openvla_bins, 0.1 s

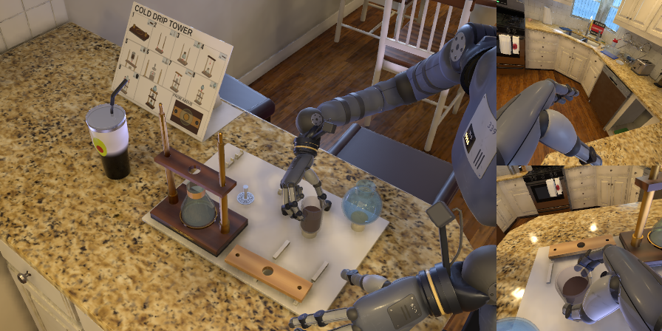R 152 108 1365, 40 92 6, -83 39 -40, 54, tips 15 11 125, 24 81 126, 6 79 126, -10 40 66, -22 39 59. L 106 187 779, -63 8 78, 66 -48 58, 96, tips 15 12 123, 21 -106 124, 4 -106 125, -13 -107 122, -28 -104 102. Base. Camera 1110, 0 -73 -69

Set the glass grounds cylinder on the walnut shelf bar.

128 128 128 128 128 128 136 128 124 128 128 127 128 128 129 127 128 128 128 128 128 128 128 128 128 128 128 128 255 128 128 128 128 128 128 128 128 128 128 128 128 128 128 128 128 128 128
